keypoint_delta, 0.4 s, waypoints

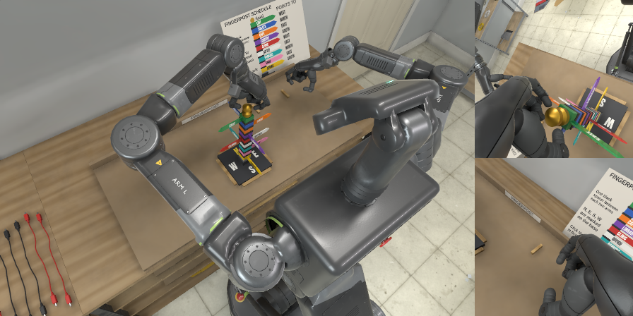R 234 826 832, -18 95 -25, -82 0 58, 25, tips 16 19 106, 16 75 108, 6 43 74, -10 40 66, -21 39 60. L 32 692 610, -23 97 4, -97 -23 -11, 23, tips 17 -20 106, 16 -73 107, 7 -44 69, -10 -40 61, -21 -39 56. Base. Camera 1004, 1 85 53, 100 -1 0

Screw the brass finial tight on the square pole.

R500500500504500498497500503t500499500i500500500m500500500r500500500l500500499 L493500520535502427491499481t500500500i500500500m500500505r500500504l500500502 B500500500
